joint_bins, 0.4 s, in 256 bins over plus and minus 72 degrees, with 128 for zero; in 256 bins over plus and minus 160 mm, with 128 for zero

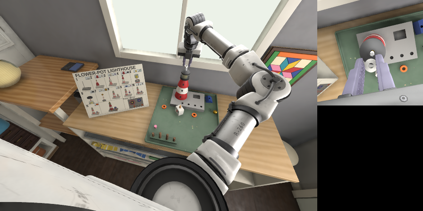R joints 33 101 -83 78 -90 88 40, 883 70 312, 26 2 -97, 9 -100 1, 19. Torso joints 671. Base. Camera 242 24 697, 60 20 -78, 32 -95 0

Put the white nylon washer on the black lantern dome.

129 128 128 129 127 128 127 1 128 128 128 128
